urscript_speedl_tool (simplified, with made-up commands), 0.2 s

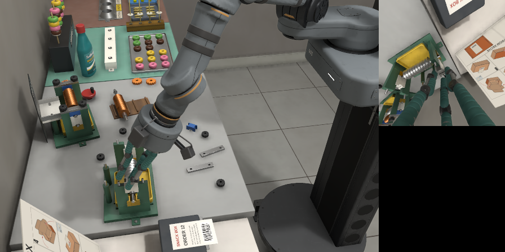R -151 686 630, -47 88 -8, 35 10 -93, 24. Base. Camera 821, 0 64 77, 100 0 0

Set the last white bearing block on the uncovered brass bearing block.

speedl(in_tool([0.007, -0.004, -0.003, 0.01, 0.01, 0.69]), a=5)
rq_move(218)
set_base([0.000, 0.000, 0.00])
